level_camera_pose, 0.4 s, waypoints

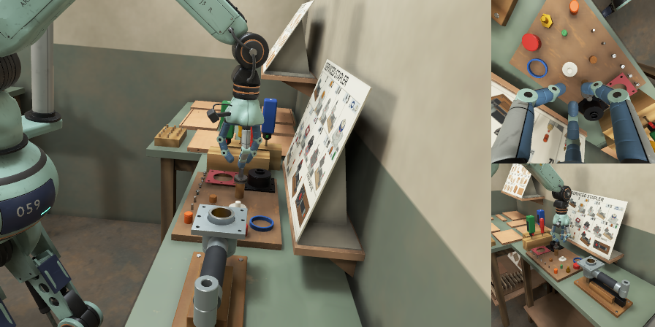R 12 319 836, -1 100 0, -19 0 98, 29, tips 0 -22 147, 20 11 147, -19 11 147. Base. Camera 466, 3 37 93, 100 -8 0
R503580459499600500481500598029t500500500i500500500m500500500 B500500500

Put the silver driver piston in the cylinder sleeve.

R505585473499600500481500598022t500501500i499499499m502499499
